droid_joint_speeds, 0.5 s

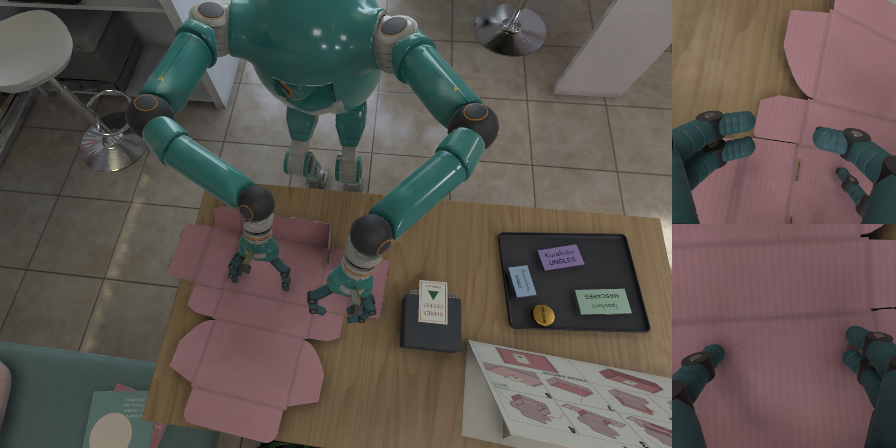R joints 129 37 -90 77 -105 75 -15, 672 -12 22, 47 -7 -88, -6 -100 4, 106, tips 0 -62 146, 12 61 147, -12 61 147. L joints 124 65 -84 77 -88 58 -39, 734 185 92, 51 -22 -83, 8 -95 30, 45, tips 0 32 130, 12 -30 131, -12 -31 130. Torso joints 327. Base. Camera 832 247 891, -35 -11 -93, -17 98 -5

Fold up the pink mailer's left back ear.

[0.00, 0.00, 0.00, 0.00, 0.00, 0.00, 0.00, 0.15, 0.000, 0.000, 0.000, 0.000, 0.000, 0.000, 0.000, 0.000, 0.000, -0.20, -0.07, -0.11, -0.06, -0.07, -0.36, -0.21, 0.64, 0.000, 0.000, 0.000, 0.000, 0.000, 0.000, 0.000, 0.000, 0.000, 0.000, 0.000, 0.000, 0.000]
